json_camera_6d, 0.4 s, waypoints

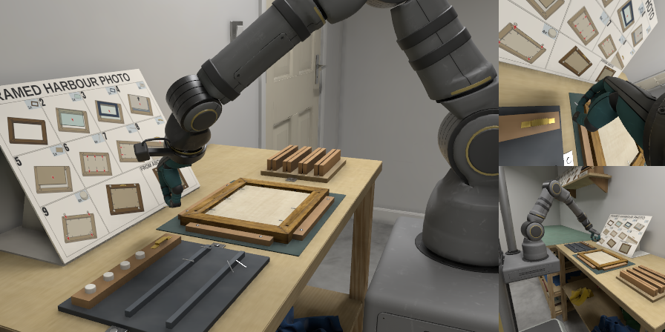R -131 69 824, 1 96 27, -40 -24 88, 0, tips 15 34 91, 16 44 91, 5 36 55. Base. Camera 352, 0 -96 -27
{"arm": {"position": [-0.131, 0.069, 0.824], "rotation": [-0.915, 0.113, -0.388, -0.404, -0.241, 0.882], "gripper": 0.000, "thumb": [0.015, 0.034, 0.091], "index": [0.016, 0.044, 0.091], "middle": [0.005, 0.036, 0.055]}, "base": [0.000, 0.000, 0.000]}

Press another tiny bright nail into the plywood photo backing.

{"arm": {"position": [-0.143, 0.054, 0.862], "rotation": [-0.703, 0.194, -0.684, -0.711, -0.183, 0.679], "gripper": 0.000, "thumb": [0.015, 0.037, 0.089], "index": [0.016, 0.040, 0.090], "middle": [0.005, 0.036, 0.055]}, "base": [0.000, 0.000, 0.000]}
